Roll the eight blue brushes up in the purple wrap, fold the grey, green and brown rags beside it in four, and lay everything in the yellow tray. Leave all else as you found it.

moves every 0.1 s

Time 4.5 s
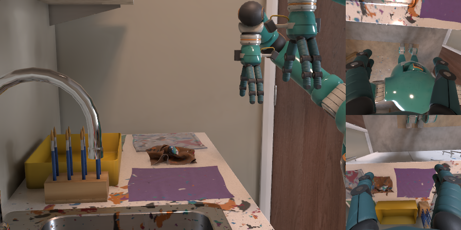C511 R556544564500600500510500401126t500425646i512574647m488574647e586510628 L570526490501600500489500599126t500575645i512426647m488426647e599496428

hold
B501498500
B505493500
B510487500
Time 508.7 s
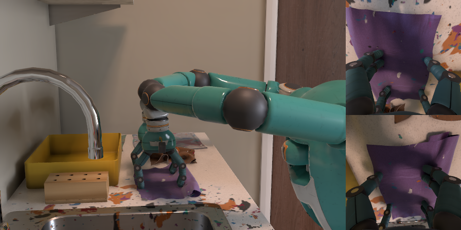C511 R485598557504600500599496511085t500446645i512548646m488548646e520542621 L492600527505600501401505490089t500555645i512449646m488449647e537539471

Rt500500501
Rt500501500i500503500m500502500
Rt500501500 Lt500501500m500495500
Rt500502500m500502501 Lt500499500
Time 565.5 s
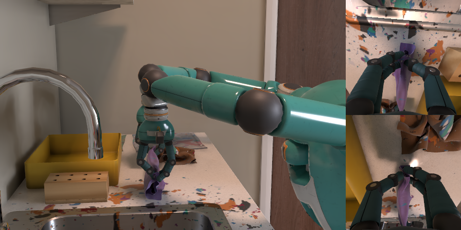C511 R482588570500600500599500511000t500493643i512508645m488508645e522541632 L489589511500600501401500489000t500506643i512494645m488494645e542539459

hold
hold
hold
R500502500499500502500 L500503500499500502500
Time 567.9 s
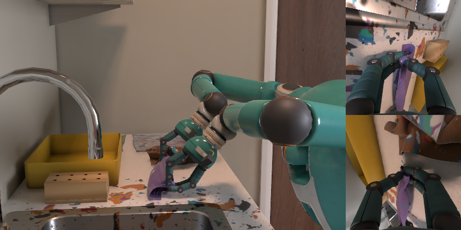C511 R492595571430571492571570508000t500493643i512508645m488508645e528545650 L498596512431571492429430492000t500506643i512494645m488494645e552541444

L501500501500500501500
hold
hold
hold
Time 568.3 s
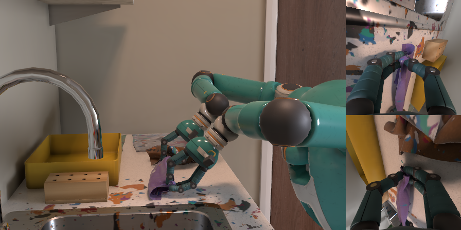C511 R492595571430571492570571507000t500493643i512508645m488508645e528545650 L499596512430571492430429492000t500506643i512494645m488494645e552541444

R500502500m500492497 L500502500
R500504500 L500504500
R500505500 L500505500
R500504500 L500504500t500491496
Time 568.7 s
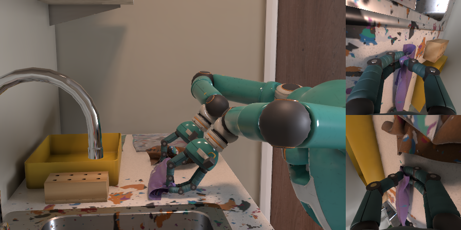C511 R492596571430571492571571507000t500493643i512508645m488508645e528546650 L499597512430571492430429492000t500506643i512494645m488494645e551542445

R499501500t500505498i500496498m500495498 L499501500t500495498i500504499m500504499
R498499499t500497501i500502500m500502500 L497499500t500503501i500497501m500497501
R498497499t500490502i500508501m500508501 L497497500t500511502i500490502m500490502
R498497500t500490502 L498497500t500509502i500492501m500492501e501496499
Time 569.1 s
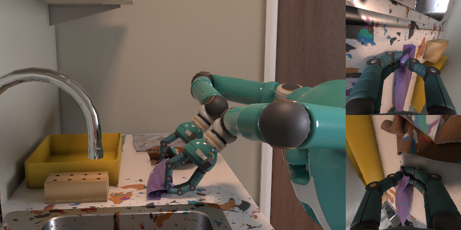C511 R491596571430571492571571507004t500490644i512511645m488510646e528546649 L498597512430571492429429492002t500510644i512491646m488491646e551542445

R498497501t500488502i500510502m500510501 L499497499t500512502i500489501m500489501e501495501
R499498500t500495501i500505501m500505501 L499498500t500505500i500496500m500496500
R500498500t500493500i500507500m500507500 L500498500t500508500i500492500m500492500
R500497500t500496500i500504500m500504500 L500497500t500504500i500496500m500496500
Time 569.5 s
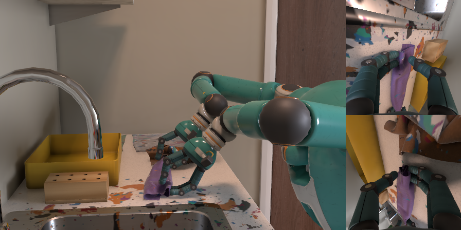C511 R491595571430571492570571507023t500479646i512520647m488519647e528546650 L497596512430571492430429492022t500520645i512481646m488481646e552540445

R501498500t500494500i500507500m500507500 L501498500t500507500i500493500m500493500
R502498500 L502498500i500495500m500495500
R506498501t500497500i500503500 L506498500
R510498501 L510498501
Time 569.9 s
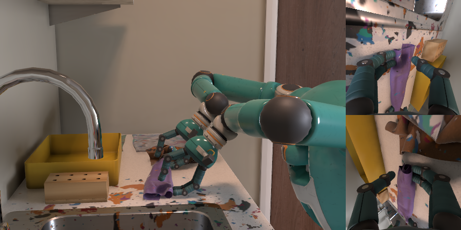C511 R492594571430571492571571507035t500474646i512526647m488526647e528545650 L499595512430571492429430492035t500527645i512475646m488475646e552540444

R512498501 L512498501
R513498502 L513498501
R514496502 L513496501
R513494501 L514494502
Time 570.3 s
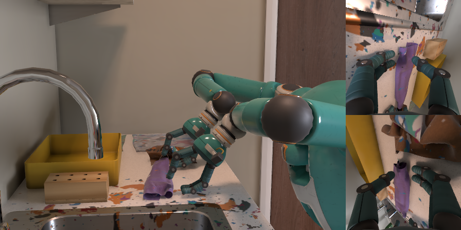C511 R498593572430571492570571507036t500473646i512526647m488526647e528544650 L504594513430571492430429492036t500527645i512474646m488474646e552539444

R513491501 L514491502
R513488501 L513488501
R511486502 L511486501e504487500
R509486501 L509486501
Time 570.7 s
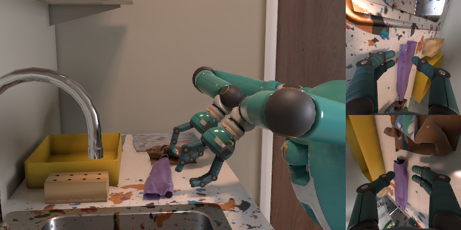C511 R503588572430571492570571507036t500473646i512526647m488526647e529541650 L510589513430571492430429492036t500527645i512474646m488474646e554535444

R505491501 L506491501
hold
hold
hold
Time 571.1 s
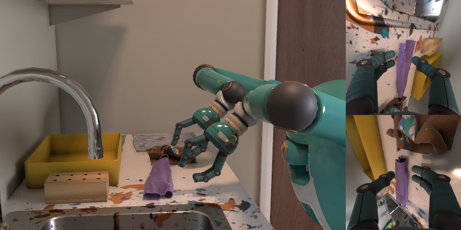C511 R505586573430571492570571507036t500473646i512526647m488526647e529539650 L511586514430571492430429492036t500527645i512474646m488474646e554534445

R499495498501502498500t500496500i500504500m500504500 L497495499500502497500t500504500i500495500m500495500
R499489495501505495500t500488500i500513500m500512500 L495489499500505494500t500513500i500487500m500487500
R498484492500507492500t500484500i500516500m500516500 L493485498500507492500t500516500i500484500m500484500
R498483491500508490500i500513500 L491483498500508491500
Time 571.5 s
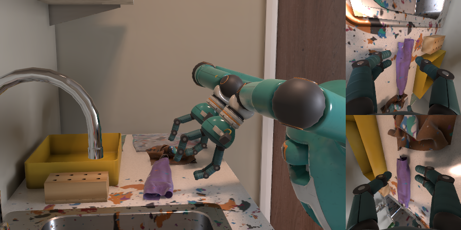C511 R504581571435576496576565503056t500463646i512536647m488536647e528536646 L510582513435576496424435497057t500538645i512464647m488464647e557531442

R498483491501509490500 L490482499501508490500
R498484490501509490500 L490483499500509490500
R497486488499509490500 L487486498499509490500
R496490486498509490500 L484490498498510490500
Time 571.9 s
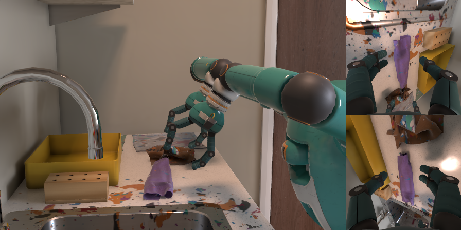C511 R504575567448585504585553492069t500457646i512543647m488543647e526532637 L505575513448585504415448508069t500543645i512458646m488458647e560529440

R495492485497510490500e497491480 L482493497497510490500
R494492483497511490500e498489480 L480493497497510490500
R494492482497511490500e499487479 L478492497496511490500e490497512
R494492481496511490500e499490479 L477492497496512490500e487496516
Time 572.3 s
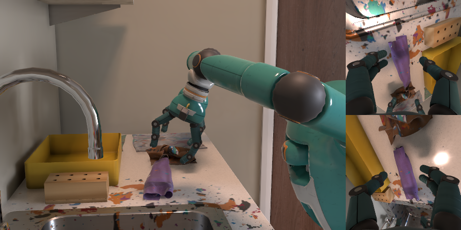C511 R502571559463593508589538476069t500456646i512543647m488543647e525528628 L497572512463593507410462524069t500544645i512458646m488458647e556529444

R494492481496512491500 L476493496496512490500
R494493482496512490500 L476494496495512491500
R494493481495511490500 L476494497495511491500
R494493482495511491500 L477493497495511491500
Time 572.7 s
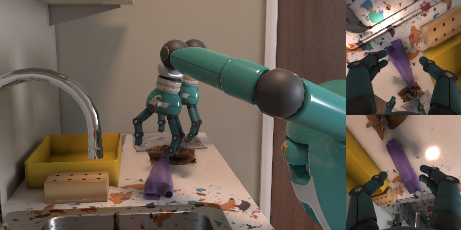C511 R500568551479598506588522458069t500456646i512543647m488543647e524527619 L487569510479598506412478542069t500544645i512458646m488458647e549528454

R494494483496511492500 L478494497495510491500
R494494483496510492500 L479495497496510492500
R495495485496508492500 L481496497496509493500
R495496487497508493500 L482496497496508494500
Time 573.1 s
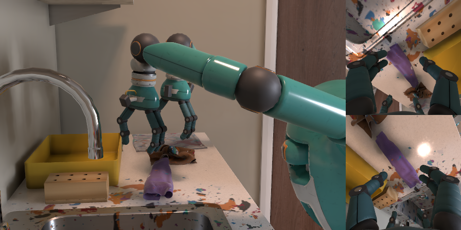C511 R498566544493600502583507444069t500456646i512543647m488543647e523528610 L478567508493600503417493556069t500544645i512458646m488458647e542528467

R496496489498507495500 L485496498497507495500
R497497491498505496500 L489497499498505496500
R499498495 L494498499
R500500498499501499500
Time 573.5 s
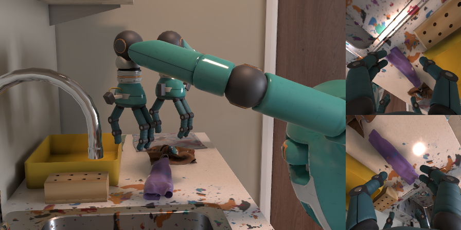C511 R497564540500600500579500438069t500456646i512543647m488543647e523528605 L473566508500600500422500562069t500544645i512458646m488458647e538528478

L500500500500500500500
L500500500
hold
hold
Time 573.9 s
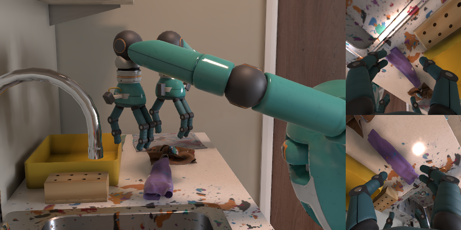C511 R497564540500600499578500438069t500456646i512543647m488543647e523528606 L473566508500600500422500562069t500544645i512458646m488458647e538528478

B501499494
B502497484
B504496472
B506494461
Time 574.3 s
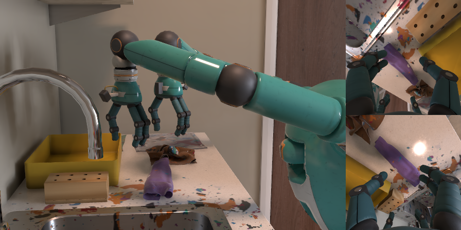C511 R495564549500600500574500433069t500456646i512543647m488543647e525528611 L469566518500600500426500567069t500544645i512458646m488458647e534528483

B507492451
B508490443
B509489436
B510489430
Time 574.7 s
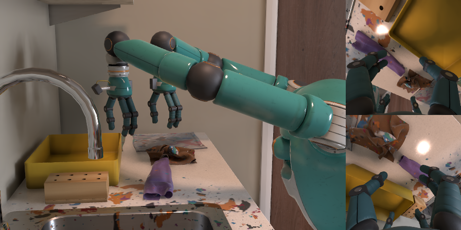C511 R492564577500600500561500421069t500456646i512543647m488543647e532528631 L461566552500600500439500579069t500544645i512458646m488458647e519528504

B510488425
B510487423
B510487423
B510487424
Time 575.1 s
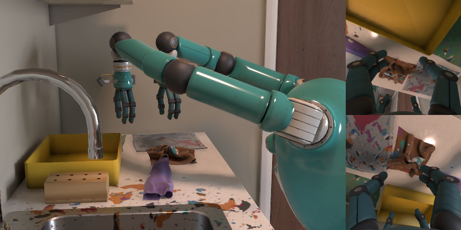C511 R495564613500600499541500409069t500456646i512543647m488543647e547528657 L459566596500600500459500591069t500544645i512458646m488458647e505528535

B510488427
B510489432
B509490438
B508491446
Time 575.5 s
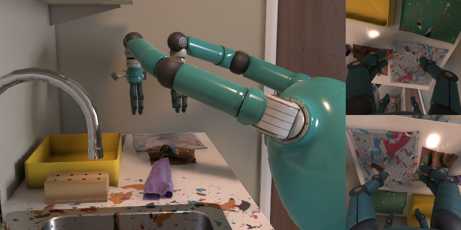C511 R505564643500600499521500402069t500456646i512543647m488543647e565528676 L466566634500600500478500598069t500544645i512458646m488458647e498528566

B506493455
B505494465
B503496475
L500500499500500500500 B502498487
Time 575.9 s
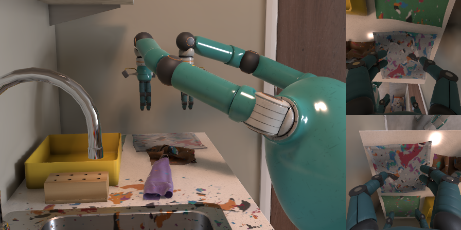C511 R512564657499600499512500401069t500456646i512543647m488543647e577528685 L473566651500600500488500599069t500544645i512458646m488458647e498528583

hold
L499500499
hold
hold
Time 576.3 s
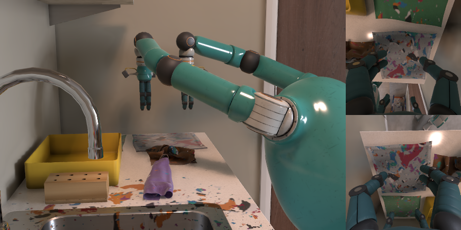C511 R512564657500600500512500401069t500456646i512543647m488543647e577528685 L472566651500600500488500599069t500544645i512458646m488458647e498528584

hold
R501508501 L500508500
R501516502500499500500 L500516500500499500500
R501522503 L500522501
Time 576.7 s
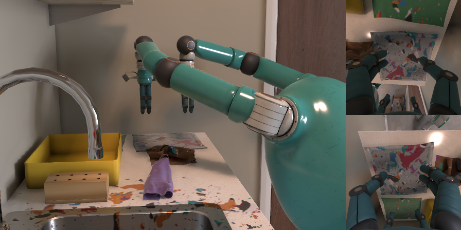C511 R512569657500600500512500401069t500456646i512543647m488543647e577530686 L472570651500600500487500599069t500544645i512458646m488458647e497530583

R502526504499499500500 L501526502499499500500
R502530504499498500500 L501530501499498500500
R502531504 L501532501
R502531503500498500500e503514508 L501531501500498500500
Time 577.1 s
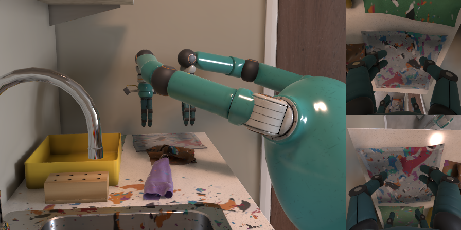C511 R513582659500600499514499401069t500456646i512543647m488543647e578537691 L473584652500600499485501599069t500544645i512458646m488458647e494536582

R502530504e503512507 L501530501
R502526504499499500500 L501527501500499499500
R502522503499499499500 L501522501
R501516501 L501516500
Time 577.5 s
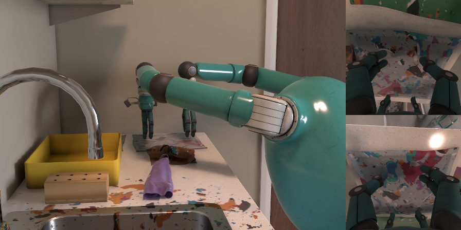C511 R513593660501600499516498401069t500456646i512543647m488543647e580543693 L474594652501600499484501599069t500544645i512458646m488458647e492541581

R500510500 L500510500
R500507500 L499506500
R500506500 L500506500
R500505500 L500505500
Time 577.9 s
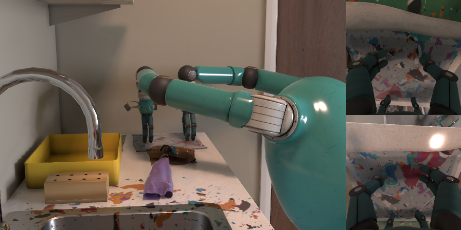C511 R513596660501600499516499401069t500456646i512543647m488543647e579545694 L473598652501600499484501599069t500544645i512458646m488458647e492543581

R500504500 L500504500
hold
hold
hold
R500501500 L500501500
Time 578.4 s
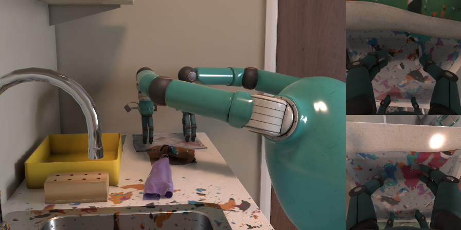C511 R513597660501600499516499401069t500456646i512543647m488543647e579546694 L473598652501600499484501599069t500544645i512458646m488458647e491544580

R500502500 L500502500
R500503500 L500503500
R500503500 L500503500
R500503499 L500503500
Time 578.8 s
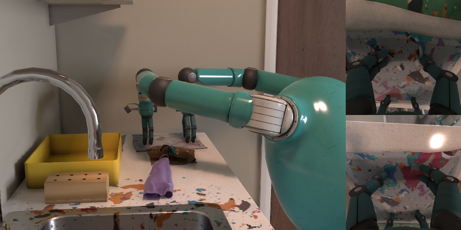C511 R513598660501600499516499401069t500456646i512543647m488543647e579546694 L473599652501600499484501599069t500544645i512458646m488458646e491544580

R500503500 L500503500
R500503500t500503500i500498500m500498500 L500504500t500496500i500503500m500503500
R500503500t500509499i500493499m500493499 Lt500490500i500507500m500507500
R500503500500500500500t500516498i500488499m500489499 Lt500484498i500512499m500512499
Rt500516498i500487499m500487499 Lt500484498i500513499m500513499
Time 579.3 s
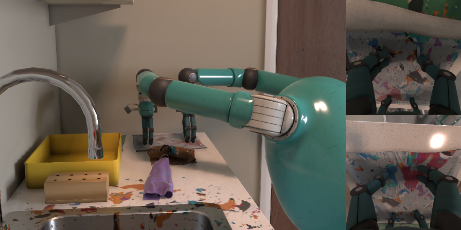C511 R513598660500600499516499401056t500464645i512537646m488537646e579546694 L473600652501600499484501599056t500535645i512463646m488463646e491544580

R500503501t500513498i500489499m500489499 Lt500488498i500511499m500512499
R500503501t500507500m500492500 Li500508500
Rt500502500m500496500 Lt500498500i500504500m500504500
Rt500495502i500502501m500502501 Lt500505502i500498501m500498501
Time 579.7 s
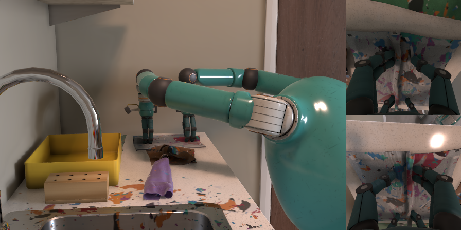C511 R513598660500600499516499401034t500476643i512527645m488527645e579547694 L473600652501600499484501599034t500524643i512474645m488473645e491544580

Rt500490502i500507501m500507501 Lt500510502i500493501m500493501
Rt500489502i500508501m500508501 Lt500511502i500492501m500492501
Rt500489501i500508501m500508501 Lt500510501i500492501m500492501
Rt500491501i500506501m500506501 Lt500508501i500493501m500493501
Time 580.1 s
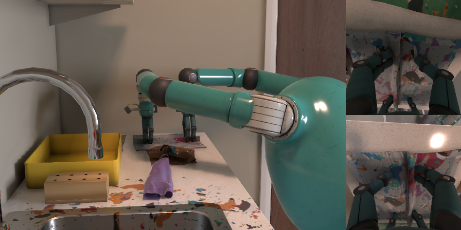C511 R513598660500600499516499401049t500467645i512534646m488533646e579546694 L474600652500600499484501599049t500534645i512468646m488467646e491544580

Rt500492501m500505501 Lt500506501i500494501
Ri500503501 Lm500496501
Rt500502500i500498500m500498500 Lt500498500i500502500m500501500
Rt500511499i500493499m500492499 Lt500490498i500508499m500507499
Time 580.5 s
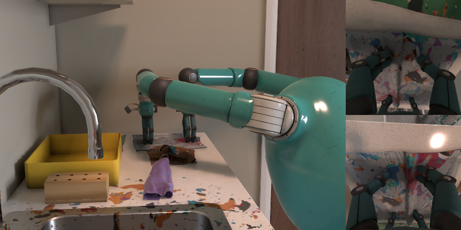C511 R513598660500600499516499401057t500462645i512536647m488536647e579546694 L474600652500600499484501599056t500537646i512464646m488464646e491544580

Rt500517497i500488498m500488498 Lt500484497i500512498m500512498
Rt500517497i500488498m500487498 Lt500484497i500513498m500513498
R500503500t500513497i500489498m500488498 Lt500487497i500511498m500512498
Rt500506500i500493500m500493500 Lt500494499i500507500m500507500
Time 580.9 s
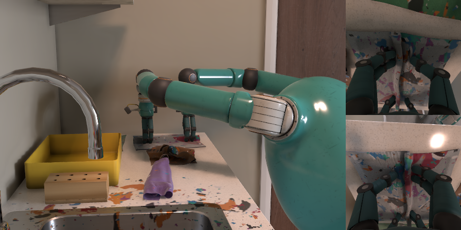C511 R513599660500600499516499401026t500480642i512523644m488523645e579547694 L473600652501600499484501599026t500520642i512478644m488477644e491545580

Rt500501501i500497501 L500502500t500499501m500503501
R500503501t500498502m500499501 L500503500i500501501
Lt500502502i500500501m500500501
Ri500500501m500500501 Lt500503502
Rt500497501i500501501m500501501 Li500498501m500498501
Rt500494502i500504501m500504501 Lt500506502i500495502m500496502
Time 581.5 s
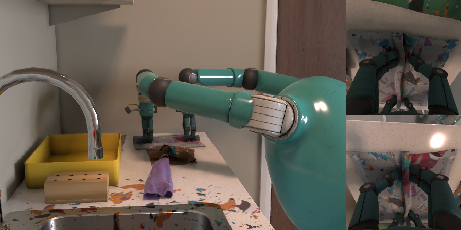C511 R513598660500600499517499401021t500481643i512520645m488520645e579547694 L474600652500600499484501599022t500519644i512481645m488481645e491545580

R500504501t500491502i500507501m500507501 Lt500508502i500493502m500493502
Rt500491502i500507501m500508501 Lt500509501i500492501m500492501
Rt500491501i500507501m500508501 Lt500508501i500492501m500492501
R500504501t500491501i500506501m500506501 L499504500t500507501i500493501m500493501
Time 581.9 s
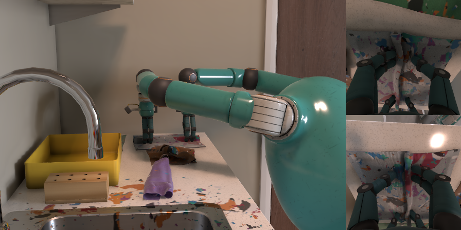C511 R513598660500600499516499401033t500475644i512525646m488525646e579547694 L474600652500600499484501599034t500526645i512475646m488475646e491544580

R500503501i500505501m500505501 Lt500506501i500494501m500494501
Rt500494501i500504501m500504501 Li500495501m500495501
Rt500501500i500499500m500499500 Lt500499500i500500501m500500501
R500504500t500509499i500494499m500493499 L499503499t500491498i500506499m500506499
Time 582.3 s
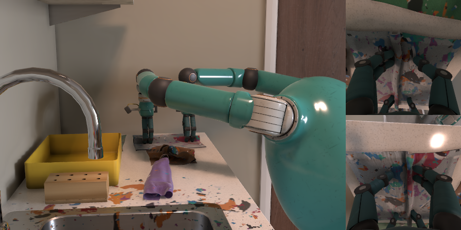C511 R513598660500600499516499401041t500470645i512528646m488528646e579546694 L474600652500600499484501599040t500529645i512472646m488472646e491544580

Rt500515497i500489498m500489498 Lt500486497i500511498m500511498
Rt500515496i500489497m500489497 Lt500486496i500511497m500511497
R500503501t500512497i500490498m500490498 L500503501t500489497i500510498m500510498
Ri500493499m500493499 Li500507499m500507499
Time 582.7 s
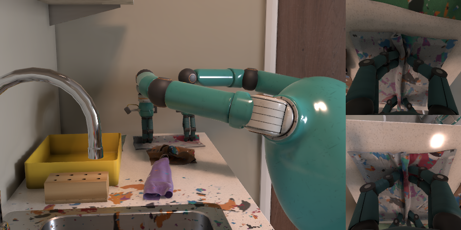C511 R513599660500600499516499401014t500486641i512517644m488517644e579547694 L473600652501600499484501599014t500514641i512484644m488483644e491545580

Rt500501501i500497501m500497501 L500502500t500498501i500503501m500503501
R500503500t500498502i500500501m500500501 Lt500501502i500500501m500500501
Rt500497502i500501501m500501501 L499503500t500502502i500499501m500499501
Rt500497502i500502502 Lt500503502i500498502m500498502
Rt500497502m500502502 Lt500503502
Rt500496502 L499504500t500503502
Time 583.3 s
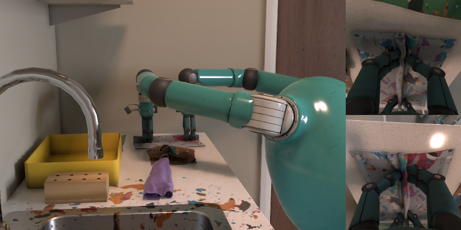C511 R513599660500600499516499401012t500485643i512515645m488515645e579547694 L474600652500600499484501599012t500515644i512486645m488486645e491545580

Ri500503501m500502501 Lt500503501i500497501m500498501
Rt500495501i500504501m500504501 Lt500504501i500496501m500496501
Rt500494502i500505502m500505502 L500504500t500506502i500495502m500495502
Rt500494502i500505502m500505502 Li500494502m500494502
R500503501t500499501i500501501m500501501 Lt500502502i500497502m500497502
Rt500503500i500498500m500498500 L499504500t500502501
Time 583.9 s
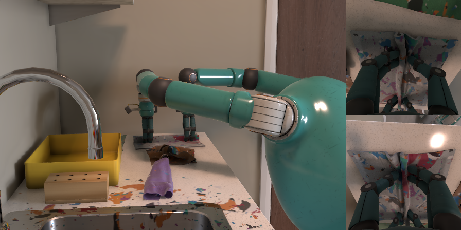C511 R513598660500600499516499401017t500483644i512517646m488517646e579547694 L474600652500600499484501599017t500518645i512483646m488483646e491544580

Rt500506499i500496499m500496499 Lt500502501
L499504499t500502501i500498501m500498501
R500503500t500508497i500494498m500493498 Lt500499500i500501500m500501500
Rt500509497i500493498m500492498 L499503500t500493497i500506498m500506498
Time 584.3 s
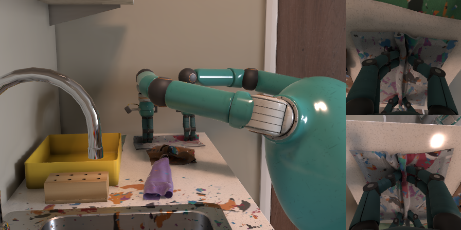C511 R513599660500600499516499401007t500488643i512513645m488512645e579547694 L474600652501600499484501599016t500517645i512484646m488484646e491544580

Rt500507498m500494499 Lt500487495i500510497m500510497
R500503501t500504499i500496500 Lt500487495i500510497m500510497
Rt500502499i500498500m500498500 L499503500t500491497
Rt500501500i500499500m500499500 Lt500494498i500505498m500505498
Rt500500501i500500501m500500501 L499503500t500496499i500504499m500503499
R500504500t500499501i500501501m500501501 Lt500498500i500502500m500502500
Rt500503500i500498500m500498500 L499504500t500494498i500505499m500505499
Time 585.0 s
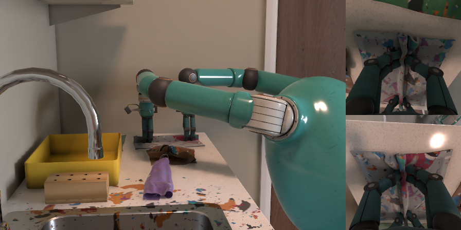C511 R513598660500600499516499401007t500488644i512512645m488512646e579547694 L474600652500600499484501599007t500512644i512488645m488488645e491545580

Rt500507497i500494498m500494498 Lt500490496i500508497m500508497
R500504501t500511495i500492497m500491497 Lt500489496i500509497
Rt500511495i500491497 Lm500508497
R500503501t500511495
Rm500492497
L499503500m500509497
R500504501
hold
Lt500489495i500509497
L499504500
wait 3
R500499500 L499500500
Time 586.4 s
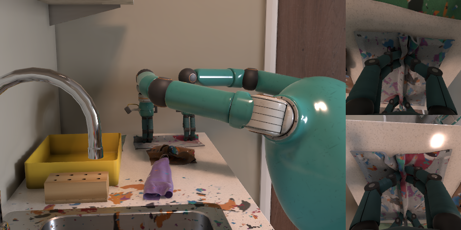C511 R513598660500600499516499401004t500489644i512510645m488510645e579547694 L474600652500600499484501599005t500511644i512489646m488489645e491545580

R500495500 L499495500
R500490501i500492497 L499490500
R500485501t500511495 L499485500
R501483500m500492497 L500483499500499501500
